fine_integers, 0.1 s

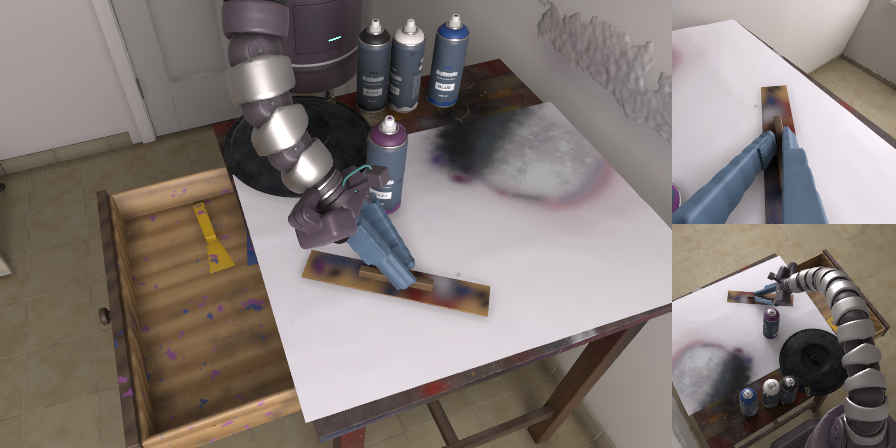R 771 -86 806, 52 47 -71, 80 -57 21, 12. Camera 1200 -352 1524, -61 22 -76, 34 94 -1
77064,-8640,80575,-23958,-13688,-11148,1243

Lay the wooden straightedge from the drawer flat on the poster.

77020,-8588,80358,-23953,-13679,-11137,2786
